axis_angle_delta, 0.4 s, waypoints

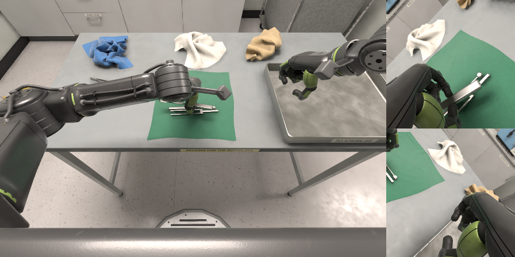R 456 -267 942, 1 0 -100, 91 42 1, 16, tips 17 25 106, 17 69 108, 6 43 74, -10 41 66, -21 40 59. L 464 -1 860, 0 -1 -100, -98 20 0, 6, tips 18 -30 106, 19 -57 108, 7 -45 63, -11 -42 56, -22 -42 51. Base. Head 0 58. Camera 91 -2 1325, 53 0 -85, 0 -100 0

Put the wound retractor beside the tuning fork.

right position: 0.0 0.0 0.0; gripper: 1.7; thumb: 0.0 -0.1 0.0; index: 0.0 0.1 -0.1; middle: 0.0 0.0 0.0; little: 0.0 0.0 0.0
left position: 0.2 -2.8 -1.0; rotation: 0.00 0.01 1.00 12.7; gripper: 0.0; thumb: 0.0 -0.2 -0.2; index: 0.1 0.6 -0.3; middle: 0.0 0.0 0.0; ring: 0.0 0.0 0.0; little: 0.0 0.0 0.0
base: 0.0 0.0 0.0
